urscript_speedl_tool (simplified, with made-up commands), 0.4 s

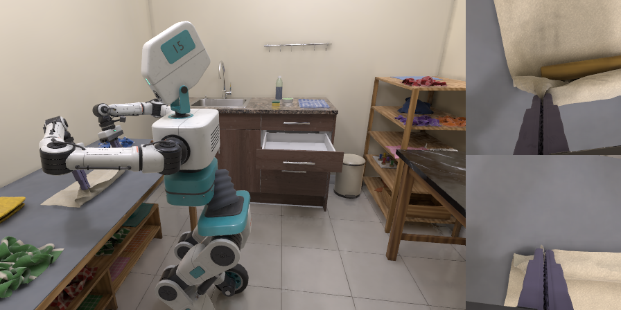R -563 498 1288, 23 97 -4, -17 0 -99, 2. L -608 498 1009, 24 97 -4, 16 0 99, 2. Base. Camera 1351, -1 35 94, 100 2 0

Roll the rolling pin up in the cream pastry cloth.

right: speedl(in_tool([-0.007, -0.002, -0.008, 0.00, -0.04, 0.40]), a=5)
right: rq_move(255)
left: speedl(in_tool([0.006, -0.003, -0.009, 0.00, 0.04, -0.40]), a=5)
left: rq_move(255)
set_base([0.000, 0.000, 0.000])
